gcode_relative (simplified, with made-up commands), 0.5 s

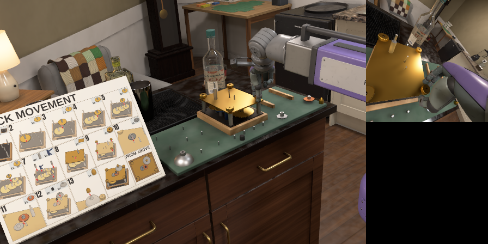R 647 213 102, -2 -1 -100, 96 -28 -1, 30, tips 15 25 122, 24 70 123, 6 70 123, -9 31 78, -18 32 70. Base. Camera -412 626 599, 88 -13 -45, -21 -97 -12

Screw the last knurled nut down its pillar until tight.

G91 G1 X-0.3 Y0.5 Z0.1 A0.6 B0.1 C59.0 S20.2
M100 (thumb) -0.1 4.8 0.1
M100 (index) 0.0 -7.3 0.0
M100 (middle) 0.0 -5.1 0.0
